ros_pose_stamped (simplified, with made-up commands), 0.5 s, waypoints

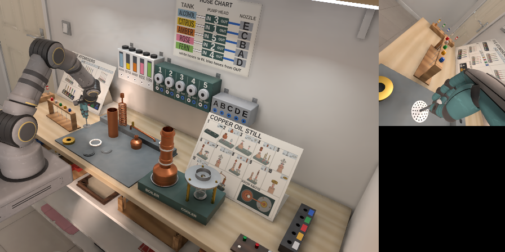R 475 233 894, 1 0 -100, 32 95 0, 5, tips 13 30 104, 20 46 105, 5 48 105. Base. Camera -276 -867 1590, 73 48 -49, 59 -81 9
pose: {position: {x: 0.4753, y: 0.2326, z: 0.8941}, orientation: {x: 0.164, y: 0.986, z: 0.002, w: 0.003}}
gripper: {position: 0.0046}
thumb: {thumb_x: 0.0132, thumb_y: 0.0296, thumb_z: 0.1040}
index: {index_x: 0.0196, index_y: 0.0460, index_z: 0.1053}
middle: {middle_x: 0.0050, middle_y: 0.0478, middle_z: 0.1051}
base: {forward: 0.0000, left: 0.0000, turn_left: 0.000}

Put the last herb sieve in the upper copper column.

pose: {position: {x: 0.4989, y: 0.0283, z: 0.9958}, orientation: {x: 0.424, y: 0.906, z: -0.002, w: 0.000}}
gripper: {position: 0.0000}
thumb: {thumb_x: 0.0139, thumb_y: 0.0397, thumb_z: 0.1006}
index: {index_x: 0.0184, index_y: 0.0408, index_z: 0.1033}
middle: {middle_x: 0.0048, middle_y: 0.0421, middle_z: 0.1024}
